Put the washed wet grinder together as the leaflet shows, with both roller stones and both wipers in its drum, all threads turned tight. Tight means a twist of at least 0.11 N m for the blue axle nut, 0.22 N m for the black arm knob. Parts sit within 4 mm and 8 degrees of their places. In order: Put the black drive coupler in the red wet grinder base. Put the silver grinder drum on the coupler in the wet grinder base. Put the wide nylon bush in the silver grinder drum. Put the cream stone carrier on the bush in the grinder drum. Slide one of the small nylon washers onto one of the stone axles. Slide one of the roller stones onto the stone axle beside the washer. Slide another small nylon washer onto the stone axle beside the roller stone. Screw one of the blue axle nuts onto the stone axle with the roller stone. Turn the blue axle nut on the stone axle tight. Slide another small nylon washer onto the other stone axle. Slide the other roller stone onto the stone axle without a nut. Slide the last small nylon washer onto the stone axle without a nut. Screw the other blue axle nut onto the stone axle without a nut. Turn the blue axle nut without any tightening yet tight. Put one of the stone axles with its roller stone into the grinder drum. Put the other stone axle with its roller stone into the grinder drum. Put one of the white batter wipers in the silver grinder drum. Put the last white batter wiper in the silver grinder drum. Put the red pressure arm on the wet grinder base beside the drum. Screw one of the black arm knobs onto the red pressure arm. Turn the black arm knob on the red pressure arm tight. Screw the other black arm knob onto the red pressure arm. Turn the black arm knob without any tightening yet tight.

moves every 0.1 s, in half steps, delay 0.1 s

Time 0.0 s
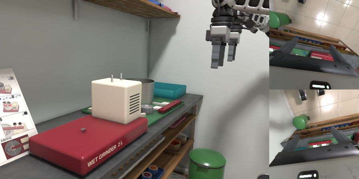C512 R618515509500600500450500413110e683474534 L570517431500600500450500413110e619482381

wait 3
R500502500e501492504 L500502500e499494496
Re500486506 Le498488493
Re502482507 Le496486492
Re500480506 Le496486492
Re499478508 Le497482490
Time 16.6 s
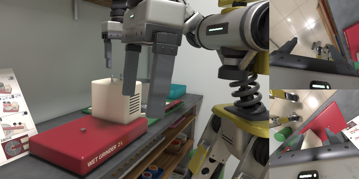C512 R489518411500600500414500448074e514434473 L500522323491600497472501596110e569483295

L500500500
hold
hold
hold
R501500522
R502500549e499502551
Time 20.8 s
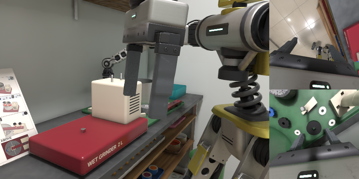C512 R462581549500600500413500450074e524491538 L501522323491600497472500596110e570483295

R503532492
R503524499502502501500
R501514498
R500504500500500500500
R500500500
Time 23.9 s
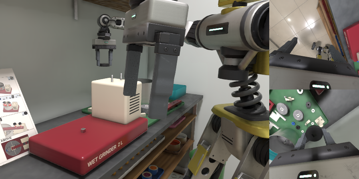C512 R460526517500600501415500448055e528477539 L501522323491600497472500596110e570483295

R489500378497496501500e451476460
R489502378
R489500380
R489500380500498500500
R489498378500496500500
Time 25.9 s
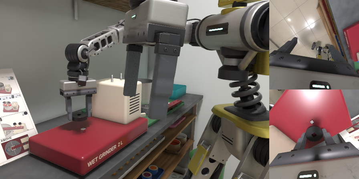C512 R453564421500600500419500442055e492486477 L501522323491600497472500596110e570483295

hold
R500500500
R501502498
R511506487
R519512475
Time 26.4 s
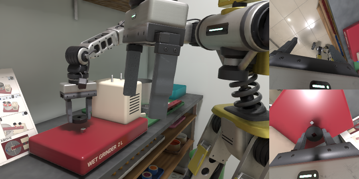C512 R453565421499600500419500442055e492486477 L501522323491600497472500596110e570483295

R523514470
R520512473
R510512484
R502512494
R500512500
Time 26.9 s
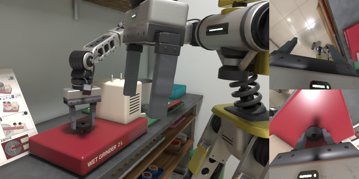C512 R457569415500600501419500442055e492488473 L501522323491600497472500596110e570483295

R500514500
R500518500
R500518500
R500510500
hold
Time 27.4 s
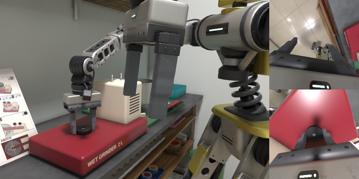C512 R457572415500600500419500442055e492490472 L501522323491600497472500596110e570483295

hold
R500500500
hold
hold
hold
R500500500500500500514
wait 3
R500494500
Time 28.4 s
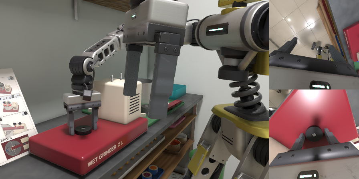C512 R457572415500600500419500442069e492490472 L501522323491600497472500596110e570483295

R500476500
R499450504498506499500
R497422514496514501500
R496404524495524502500
R496394530493532502500
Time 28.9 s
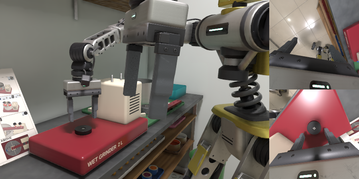C512 R457559417499600498415498448069e492484476 L501522323491600497472500596110e570483295

R494394540491536501476
R492402554489542501500
R489414568487548500500
R488430583485552501500e534462586
R488448595485552499500e540478592
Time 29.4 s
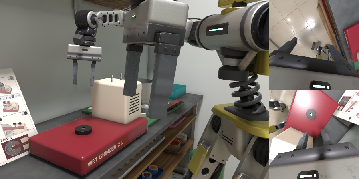C512 R454533431495599489401493485045e496471495 L501522323491600497472500596110e570483295

R487468604485552499500e544494592
R484486609485552499500
R484498609484550497500
R485510598484546497500
R489534575488538498500
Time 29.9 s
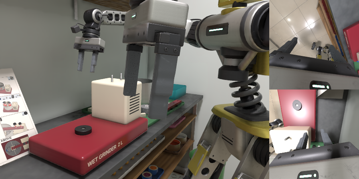C512 R450527460488597478406496534045e508469519 L501522323491600497472500596110e570483295

R494550547492530499500
R497548522494518498500
R499534508496510499500
R500516500
hold
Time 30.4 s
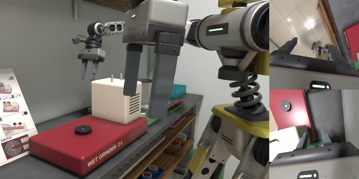C512 R449538469485596475415500553045e513476527 L501522323491600497472500596110e570483295

hold
hold
B500500498
B500500489
B500500474
R499500504 L499500502 B500500459
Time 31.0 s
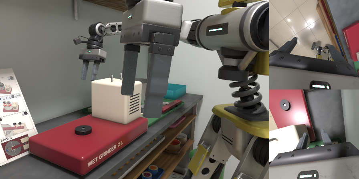C512 R450538472484596475416500554045e515476528 L499522325491600497474500596110e568483295

B500500446
R501500503 L499500502 B500500437
L499500502 B500500431
B500500429
B500500430
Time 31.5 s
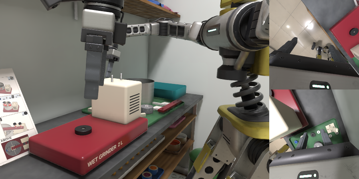C512 R464538502479596479430500572045e538476542 L478522348490600499496500600110e542483302

R500500500 B500500435
B500500443
B500500454
B500500468
R499500497 L499500497 B500500483
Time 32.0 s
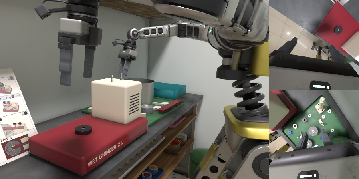C512 R484538527475595484447500585045e566476550 L465522373490600501517501598110e515483316

hold
R497500497 L501500496
hold
R500500500
hold
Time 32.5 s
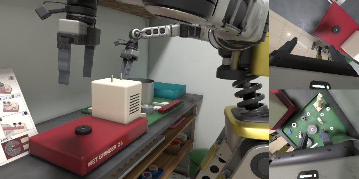C512 R486538528475596485449500586045e570476551 L464522375490600502519500598110e512483318

hold
hold
R508504520
R518508546
R529514576
R537518595
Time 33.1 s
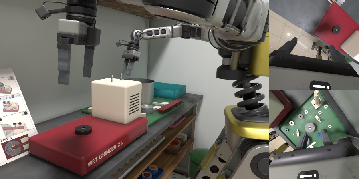C512 R488539535475595485449500586045e572477552 L464522375490600502519500598110e512483318

R542520605500502500500
R542520610
R542520610
R542520610e514508503
R539520600e504506501
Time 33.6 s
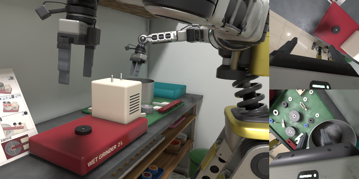C512 R499544564474595484450501586045e582482554 L464522375490600502519500598110e512483318

R534516590e498508499
R528512567e494508500
R517508544
R507504522
R502502507
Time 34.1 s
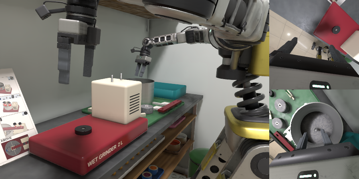C512 R506548583474595485450500586045e581484554 L464522375490600502519500598110e512483318

R500500500502502501500
R500500500
hold
R500504500
R498524499
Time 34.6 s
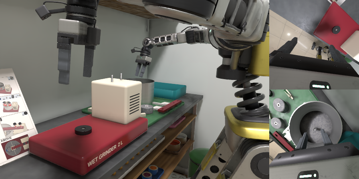C512 R506548583474595486450500587045e582484554 L464522375490600502519500598110e512483318

R498546499
R498562499
R500570500
R500574500
R500572500
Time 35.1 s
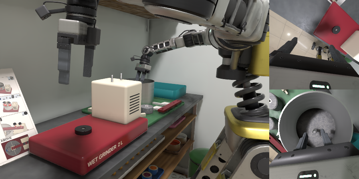C512 R506563583474595485450500587045e579488554 L464522375490600502519500598110e512483318

R499560502500500500500
R500546500
R502526501
R500508500
hold
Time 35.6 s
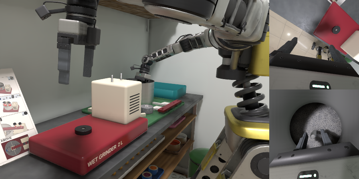C512 R506575583474595485450500587045e575495553 L464522375490600502519500598110e512483318

R500500500501500498460
R500500500500500500460
R500500500500500500470
hold
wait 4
R500476500
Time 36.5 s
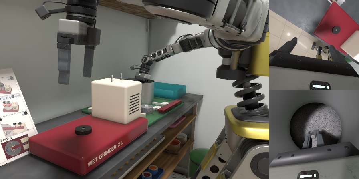C512 R506575583475596485450500587016e574495553 L464522375490600502519500598110e512483318

R500448500
R497414501
R493394495e525456509
R498384489499496504500e528458505
R501394473499490504500e534462505
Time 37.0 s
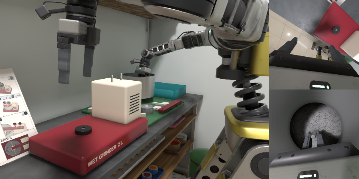C512 R507563583476596486450500587016e578489554 L464522375490600501519500598110e512483318

R503416444499480504500
R503436418499472504500
R505442406499468502500
R507442407499466502500
R507442407497466503500
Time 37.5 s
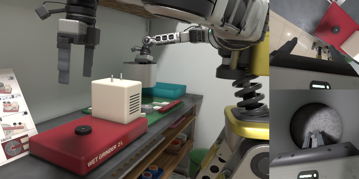C512 R508544568479596481434500575016e588483555 L464522375490600501519501598110e512483318

R507444407497466501500
R507444407499466502500
R506444409499466502500
R508444410497468501500
R507444407497468501500e486480497
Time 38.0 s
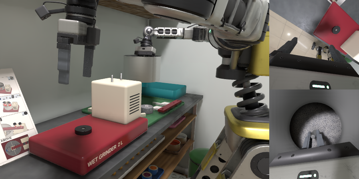C512 R510533543486596475413500550016e590481555 L464522375490600501519500598110e512483318

R507444407499466502500e482474496
R507444407499466502500
R509446408497466501500
R508446410497466501500
R508444410497468501500
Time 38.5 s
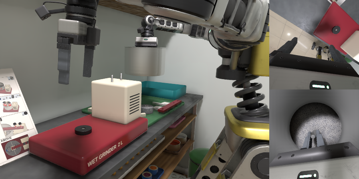C512 R513521518494596472402500520016e585475554 L464522375490600501519500598110e512483318

R508446410499468502500
R509448412500468500500e455462482
R509450419498470499500e454464480
R506456434497476501500e462470481
R505468455497482501500e474478485
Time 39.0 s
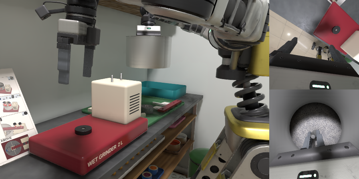C512 R515509494503596471401501490016e573467550 L464522375490600501519500598110e512483318

R502478477
hold
R500490500500500500500
hold
B500500501
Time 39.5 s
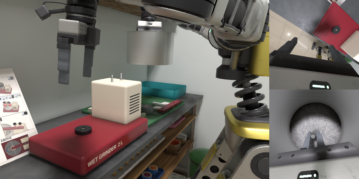C512 R516506488505596472402500482016e569465548 L464522375490600501519500598110e512483318

B500500510
B500500525
L501500496 B500500542
R499488497498500499500 B500500555
B500500563
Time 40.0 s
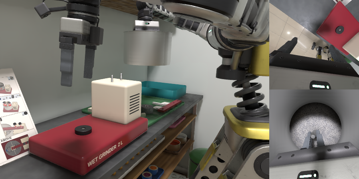C512 R511506483508596472403500475016e560465546 L468522366490600501512501599110e520483313

L503500499 B500500566
B500500563
B500500555
R502490501 B500500542
B500500526
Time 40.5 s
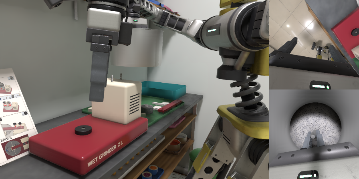C512 R500506463514596474412501453016e533465536 L484522339490600499489500599110e548483300

hold
R503490503 L499498502
hold
hold
R500488500
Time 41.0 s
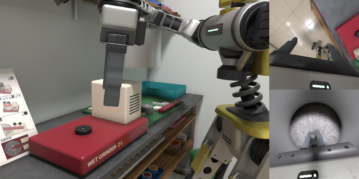C512 R498507459515596475414501449016e528465533 L488522335491600498485500599110e553483298

hold
hold
R491484478
R478478452497500501500
R465472429
R461472417497500501500
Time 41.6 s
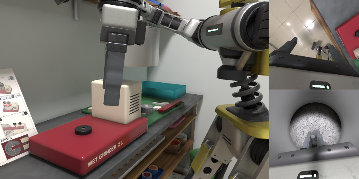C512 R495505453515596475414500449016e524463530 L488522335490600498484500599110e553483298

R459474410496500501500
R459480410e454480418
R459488410500500500500e459482412
R461498410e461490406
R461512412503500499500e464502407
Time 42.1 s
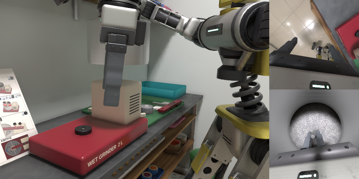C512 R484503428516595475414500449016e511458508 L488522335491600498484501599110e553483298

R458526420503500499500e466514408
R453542433504500501500e474522417
R451554447e479530427
R450564461501500504500e480538440
R449570476500502506500e483544456
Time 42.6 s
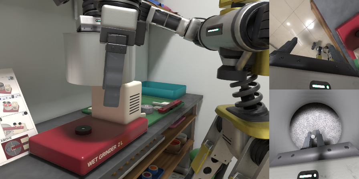C512 R472516409516596477414502449016e503463484 L488522335491600498484500599110e553483298

R451576494e486544468
R456578510499500502500e488548481
R463574527498500499500e491548501
R469566540496500499500e494542517
R477548543494500498500e498526525
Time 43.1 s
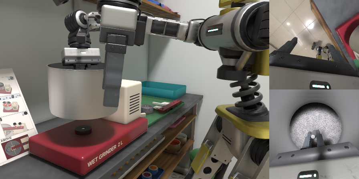C512 R460539409514596477414500449016e499477477 L488523335491600498484500599110e553483298

R486528533e499516521
R494506517
R500494506
hold
hold
hold
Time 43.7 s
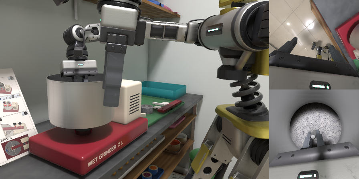C512 R457547415515596475414500449016e499482480 L488522335491600498484500599110e553483298

hold
R502486501
R502484501498500499500
hold
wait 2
R502506501
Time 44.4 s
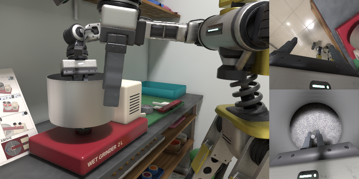C512 R457546415515596475414500449016e499482481 L488522335491600498484500599110e553483298

R502524501
R502532501
R500524500
R502514501
R502506501
